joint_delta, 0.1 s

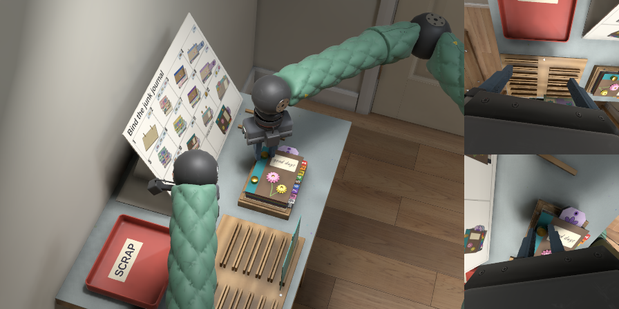R joints 93 42 -83 108 -86 97 -69, 737 -136 61, 0 0 -100, -70 -71 0, 26. L joints 98 47 -78 107 100 -105 62, 730 206 164, 0 0 -100, 0 -100 0, 110. Torso joints 443. Base. Camera 276 971 1524, 28 -56 -78, -88 -48 3

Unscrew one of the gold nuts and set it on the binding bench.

R495500498501495497770500 L495501498503496504500500 T507 B500500500
